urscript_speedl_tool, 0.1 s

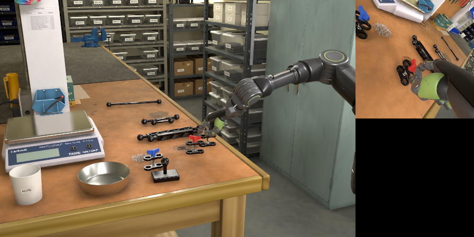R 122 468 1173, -3 100 1, -71 -3 70, 0, tips 33 71 88, 30 107 106, 6 47 62, -12 44 57, -26 42 54. Camera 535, 0 32 95, 100 1 0

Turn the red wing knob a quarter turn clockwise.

speedl(in_tool([0.075, -0.015, -0.001, 0.03, 0.06, 0.96]), a=5)
rq_move(255)
set_thumb([0.000, 0.000, 0.000])
set_index([0.000, 0.000, 0.000])
set_middle([0.000, 0.000, 0.000])
set_ring([0.000, 0.000, 0.000])
set_little([0.000, 0.000, 0.000])
